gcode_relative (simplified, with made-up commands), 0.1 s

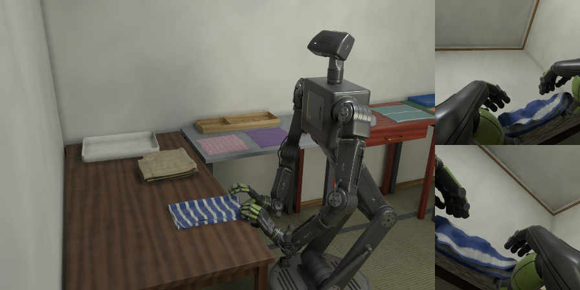R 454 -1 0, 99 9 -13, 13 0 99, 54, tips 15 15 124, 21 84 126, 4 85 125, -13 84 121, -27 83 111. L 437 122 -6, 78 -61 -11, -9 7 -99, 61, tips 15 -10 124, 21 -87 126, 4 -85 125, -13 -85 121, -27 -84 111. Base. Camera 844 1545 899, -19 -91 -37, -98 21 -1

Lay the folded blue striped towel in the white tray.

T1 G91 G1 X-0.8 Y-0.1 Z0.9 A0.0 B0.0 C0.0 S52.6
T1 M100 (thumb) 0.6 2.9 0.1
T1 M100 (ring) 0.0 -2.2 0.0
T1 M100 (little) 0.4 -2.8 -0.1
T2 G91 G1 X-1.2 Y-0.1 Z1.2 A0.0 B0.0 C0.0 S53.4
T2 M100 (thumb) 0.1 -1.7 0.0
T2 M100 (middle) 0.0 1.2 0.0
T2 M100 (ring) 0.0 1.3 0.0
